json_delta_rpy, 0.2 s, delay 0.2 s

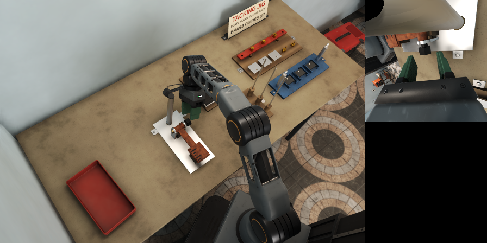R 466 -252 81, -28 52 -81, 78 -37 -51, 46. Base. Camera 295 304 1088, 16 -45 -88, -88 -47 8

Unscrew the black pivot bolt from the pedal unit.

{"arm": {"position": {"x": -2.6, "y": 5.5, "z": -9.3}, "rotation": {"roll": -0.5, "pitch": 0.1, "yaw": 0.5}, "grip": 0.43}}
